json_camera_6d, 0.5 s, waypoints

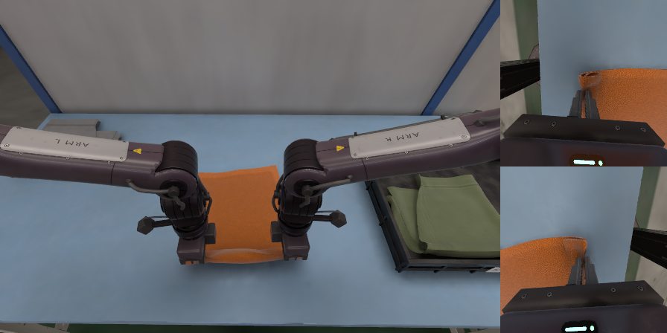R 90 208 590, 0 74 67, 5 67 -74, 5. L -118 214 584, 1 74 67, -4 -67 74, 6. Base. Head 0 49. Camera 646, 0 -66 -75
{"right": {"position": [0.090, 0.208, 0.590], "rotation": [0.999, -0.031, 0.034, 0.046, 0.673, -0.738], "gripper": 0.005}, "left": {"position": [-0.118, 0.214, 0.584], "rotation": [-0.999, 0.034, -0.028, -0.044, -0.670, 0.741], "gripper": 0.006}, "base": [0.000, 0.000, 0.000], "head": [0.001, 0.851]}

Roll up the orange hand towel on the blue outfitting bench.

{"right": {"position": [0.090, 0.205, 0.592], "rotation": [0.999, -0.037, 0.040, 0.054, 0.601, -0.797], "gripper": 0.007}, "left": {"position": [-0.119, 0.211, 0.587], "rotation": [-0.999, 0.038, -0.025, -0.042, -0.606, 0.794], "gripper": 0.007}, "base": [0.000, 0.000, 0.000], "head": [0.002, 0.851]}
